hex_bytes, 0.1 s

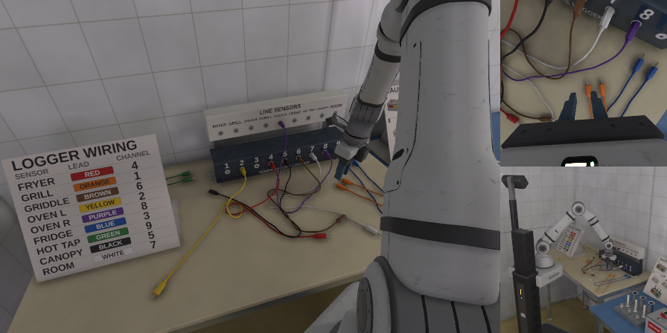R 258 500 640, -10 99 9, 72 1 69, 27. Base. Camera 568, -3 58 81, 100 5 0

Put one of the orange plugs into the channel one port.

7EF809818800800800C24800800800
